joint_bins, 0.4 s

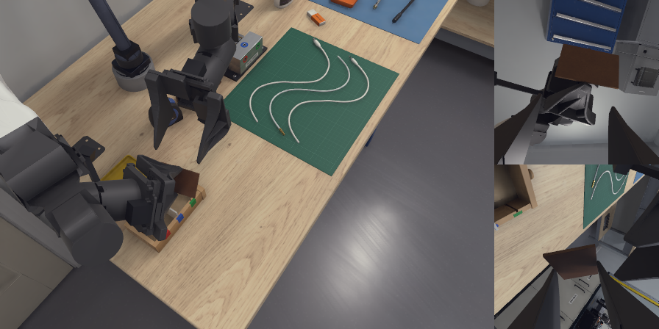R joints -13 -4 113 50 37 -2, 359 -232 164, 39 73 -56, -17 65 74, 44. L joints 53 18 104 -24 67 -3, 346 -191 198, 23 -96 -13, 97 23 0, 75. Camera 640 -403 717, -31 41 -86, 82 57 -2

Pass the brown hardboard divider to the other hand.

128 128 128 128 128 128 141 122 137 122 127 117 133 255
